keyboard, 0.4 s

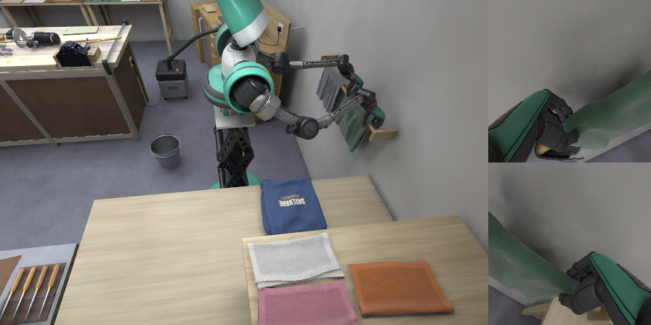R 669 810 951, 2 100 -1, 99 -2 14, 19, tips 16 26 125, 22 60 127, 4 60 127, -12 59 122, -28 58 110. L 641 789 1185, 5 100 0, -99 5 -14, 17, tips 14 -27 125, 20 -59 124, 4 -60 125, -13 -60 121, -28 -57 109. Base. Camera 1126, 2 77 64, 100 -2 0

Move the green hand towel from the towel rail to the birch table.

R> r1 x15 L> r2 w1 x17 ring 0 1 0
